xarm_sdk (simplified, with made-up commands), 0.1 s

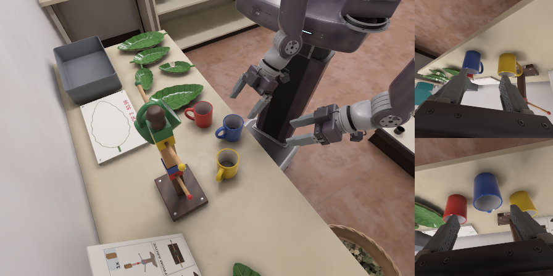R 358 21 138, 50 -20 -84, 33 94 -3, 94. L 368 208 159, 25 -66 -71, 94 35 1, 60. Base. Camera 813 278 694, -41 -39 -82, -65 76 -2
right.set_servo_cartesian([357.6, 21.4, 138.3, -178.1, 32.6, 161.7])
right.set_gripper_position(850)
left.set_servo_cartesian([368.3, 208.4, 158.5, 179.2, 45.1, 109.7])
left.set_gripper_position(542)
base.move(0.0, 0.0, 0.0)

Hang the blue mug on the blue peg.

right.set_servo_cartesian([356.5, 22.7, 134.4, -178.5, 33.1, 159.8])
left.set_servo_cartesian([368.2, 208.0, 158.6, 179.1, 45.1, 109.7])
